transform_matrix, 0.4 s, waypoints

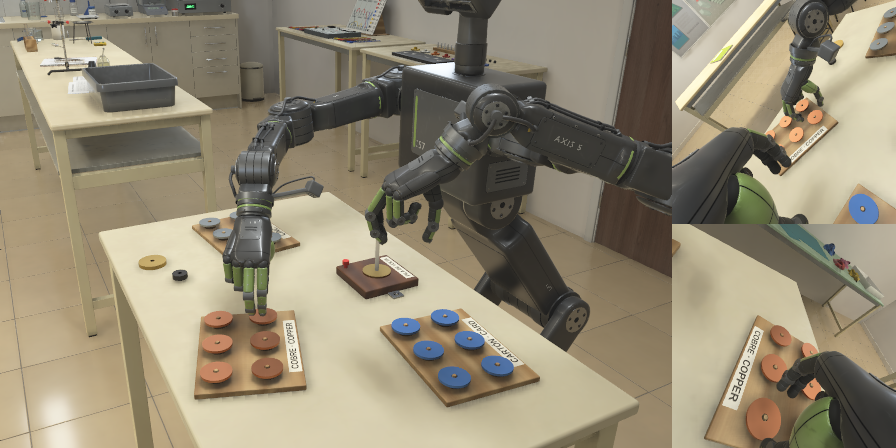R 569 172 57, 1 2 -100, 51 86 2, 52, tips 15 14 124, 24 81 125, 6 82 125, -10 40 65, -22 39 59. L 395 343 209, 1 -1 -100, -88 48 -2, 52, tips 15 -14 124, 24 -81 125, 6 -82 125, -10 -40 65, -21 -39 59. Base. Camera 907 1089 605, -43 -81 -39, -89 46 0
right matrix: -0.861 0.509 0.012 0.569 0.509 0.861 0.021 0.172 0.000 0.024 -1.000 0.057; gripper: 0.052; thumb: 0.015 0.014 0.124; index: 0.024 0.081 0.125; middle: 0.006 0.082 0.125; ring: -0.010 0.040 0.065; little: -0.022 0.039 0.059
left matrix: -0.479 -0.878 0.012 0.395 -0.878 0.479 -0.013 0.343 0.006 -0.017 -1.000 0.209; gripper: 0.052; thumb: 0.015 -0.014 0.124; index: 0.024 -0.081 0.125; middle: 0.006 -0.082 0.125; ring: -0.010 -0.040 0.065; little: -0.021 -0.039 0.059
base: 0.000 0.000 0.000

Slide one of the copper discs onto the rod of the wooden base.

right matrix: -0.861 0.509 0.013 0.569 0.509 0.860 0.021 0.172 0.000 0.025 -1.000 0.057; gripper: 0.054; thumb: 0.015 0.012 0.124; index: 0.024 0.082 0.125; ring: -0.010 0.040 0.066; little: -0.022 0.039 0.060
left matrix: -0.790 -0.613 0.014 0.385 -0.613 0.790 -0.021 0.437 0.002 -0.025 -1.000 0.097; gripper: 0.054; thumb: 0.015 -0.012 0.124; index: 0.024 -0.082 0.125; middle: 0.006 -0.081 0.125; ring: -0.010 -0.040 0.066
